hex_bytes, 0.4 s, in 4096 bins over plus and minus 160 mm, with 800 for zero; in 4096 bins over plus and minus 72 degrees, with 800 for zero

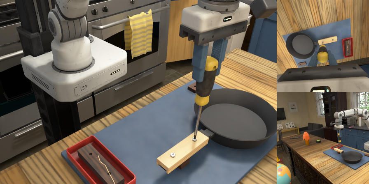R 126 264 437, 0 100 -1, -84 -1 -54, 31. Camera 508, 0 58 81, 100 0 0

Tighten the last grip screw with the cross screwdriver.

7EF816801802800C82CD1
